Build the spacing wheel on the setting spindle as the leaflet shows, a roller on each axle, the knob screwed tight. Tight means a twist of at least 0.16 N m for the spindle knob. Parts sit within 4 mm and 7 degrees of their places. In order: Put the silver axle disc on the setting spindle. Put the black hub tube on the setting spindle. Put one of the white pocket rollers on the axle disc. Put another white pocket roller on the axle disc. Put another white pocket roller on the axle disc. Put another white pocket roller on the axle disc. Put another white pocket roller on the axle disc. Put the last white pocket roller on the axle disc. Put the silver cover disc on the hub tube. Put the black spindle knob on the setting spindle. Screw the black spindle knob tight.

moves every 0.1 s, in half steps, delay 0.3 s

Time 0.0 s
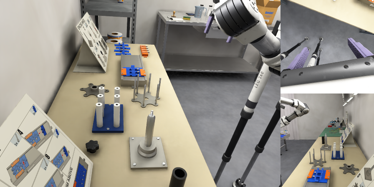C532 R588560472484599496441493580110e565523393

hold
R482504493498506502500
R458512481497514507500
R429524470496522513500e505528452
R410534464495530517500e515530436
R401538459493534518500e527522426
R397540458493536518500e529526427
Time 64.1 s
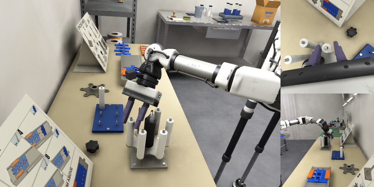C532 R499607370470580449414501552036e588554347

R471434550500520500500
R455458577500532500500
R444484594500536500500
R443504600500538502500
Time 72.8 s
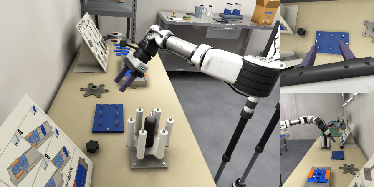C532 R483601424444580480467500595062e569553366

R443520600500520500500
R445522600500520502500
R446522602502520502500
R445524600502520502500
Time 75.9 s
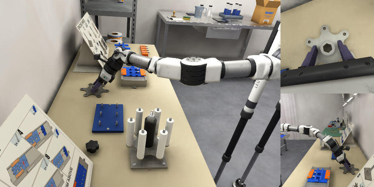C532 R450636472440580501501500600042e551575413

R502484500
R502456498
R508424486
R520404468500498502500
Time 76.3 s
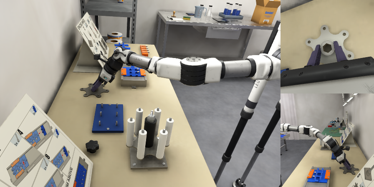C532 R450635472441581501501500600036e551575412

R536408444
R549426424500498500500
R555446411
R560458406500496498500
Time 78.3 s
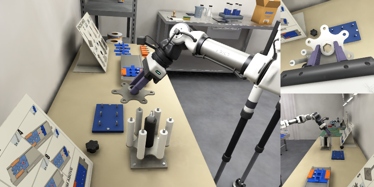C532 R503586390440580496493499600036e606551338

R544502431
R525528461
R510536486
hold
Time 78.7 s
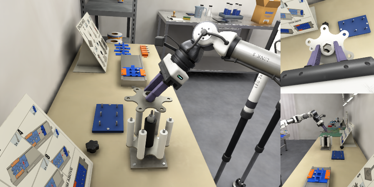C532 R513583375440580495491499600036e623552333

R502504500
hold
hold
R500510498
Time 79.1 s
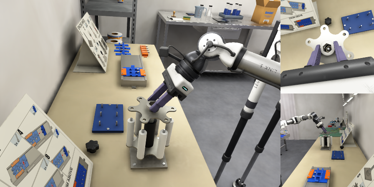C532 R514588373440580495491499600036e626555332

R498520498
R498524498
R500520500
R502518502
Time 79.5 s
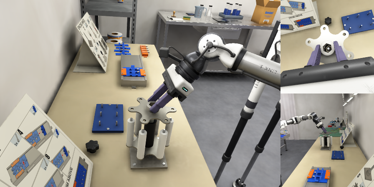C532 R513591373440580495491499600036e626556332

R502518500
R500518500
R500516500
R500518500
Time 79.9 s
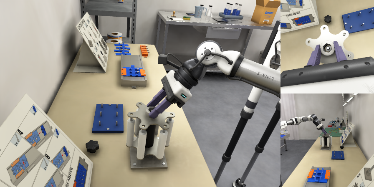C532 R514595373440580495491499600036e626558332

R500516500
R500510500
hold
hold
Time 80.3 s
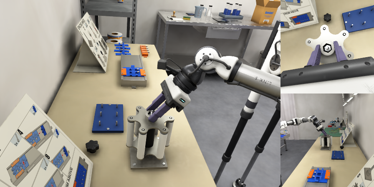C532 R514599373440580495491499600036e626560331

Re504486499
Re503458504
Re507440505
Re506434509
Re504442509
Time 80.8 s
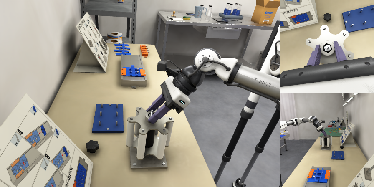C532 R514599373440580495491499600036e626557332

hold
hold
hold
R500502500500502500516
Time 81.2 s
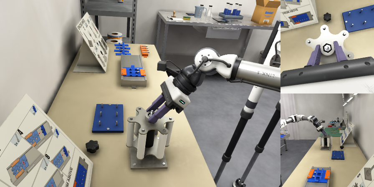C532 R514599373440580495491499600036e627546333

hold
R500502498500500500500
R498502498
hold
hold
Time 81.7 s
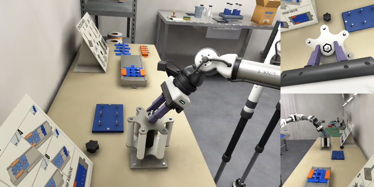C532 R514599373440580495491499600052e627546333

R500488500
R498460500
R488442500500494500514
R464448503500480500500
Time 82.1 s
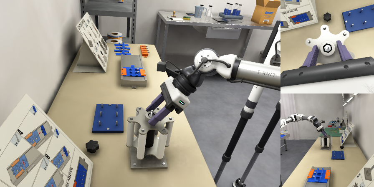C532 R513599373440580495491499600052e627546333

R442472505500468500500
R430502505498464500500
R429524503498462500500
R429534503498460502500
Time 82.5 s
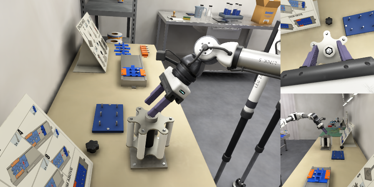C532 R509589373441580490482499598052e620540336

R430534505498460502500
R430536505498460502500
R432536505500460502500
R432538505500460502500
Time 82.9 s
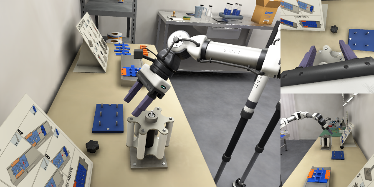C532 R493595374447580472454500589066e600540343

R434542504498462500500
R438556505498466500500
R448570504498472500500
R462582503500480502500
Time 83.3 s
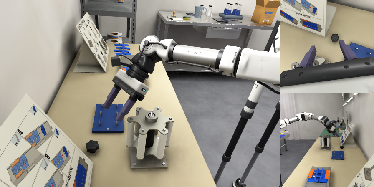C532 R479602375456579458431500573066e582545355

R478582502500486502500
R490572500
R496552501
R500528500
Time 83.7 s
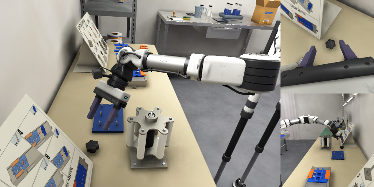C532 R471617376463579452421500561066e571554364

hold
hold
hold
Re498492502
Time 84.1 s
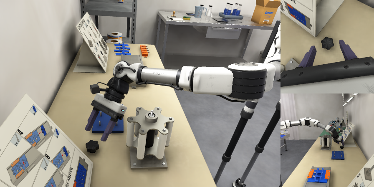C532 R470624376463579451420500560066e570558364

Re496472509
R500500502e491454518
Re490444524
Re491446526
Re491444530
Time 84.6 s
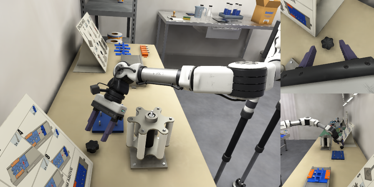C532 R470624376463579451420500560066e569553366

R500500500
hold
hold
hold
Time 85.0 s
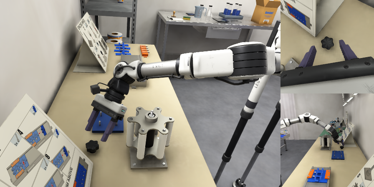C532 R470624376463579451420500560066e568543371

R492512487
R483526475
R483544473500498498500
R488550482
